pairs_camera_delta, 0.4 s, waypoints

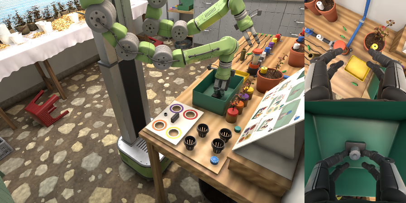R 376 -62 1019, 10 77 63, 56 -56 61, 34, tips 18 -25 146, 18 25 146, -18 24 147, -18 -24 147. L 564 -342 1042, 62 68 39, -23 63 -74, 61, tips 19 39 147, 18 -39 147, -18 -39 147, -18 39 147. Base. Camera 707, -11 -77 -63

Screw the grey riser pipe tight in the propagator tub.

R: position x=+3 y=-10 z=+11 rotation rx=-5.5 ry=-39.4 rz=-32.1 grip=+1 thumb thumb_x=+0 thumb_y=-1 thumb_z=-1 index index_x=+0 index_y=+1 index_z=+0 middle middle_x=+0 middle_y=+0 middle_z=+0 ring ring_x=+0 ring_y=+0 ring_z=+0 | L: position x=+0 y=+0 z=-1 rotation rx=+0.1 ry=-0.4 rz=-0.2 grip=-1 thumb thumb_x=+0 thumb_y=-1 thumb_z=+0 index index_x=+0 index_y=+0 index_z=+0 middle middle_x=+0 middle_y=+0 middle_z=+0 ring ring_x=+0 ring_y=+1 ring_z=+0 | base forward=+0 left=+0 turn_left=+0.0
